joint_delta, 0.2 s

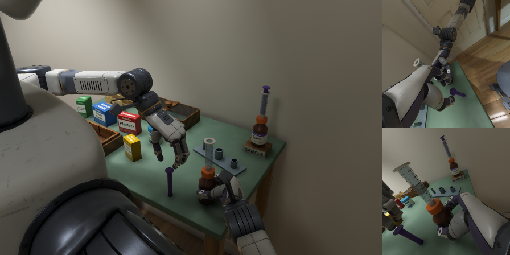R joints 28 37 -57 113 -152 27 -92, 483 37 49, -3 89 -45, 100 4 1, 45, tips 15 14 124, 24 74 125, 6 75 125, -10 43 56, -22 41 51. L joints 67 60 -70 127 87 -60 -10, 415 126 129, 0 0 -100, -28 96 0, 36, tips 15 -21 124, 24 -73 125, 6 -72 125, -10 -40 66, -21 -39 60. Torso joints 652. Base. Camera -4 -377 608, 61 61 -50, 71 -70 1

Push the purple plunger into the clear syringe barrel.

R500499499497500499499485t499522496i499489498m499489497r500499501l501499501 L484500493497484512495499t500500500i500500500m500500500r500500499l500500500
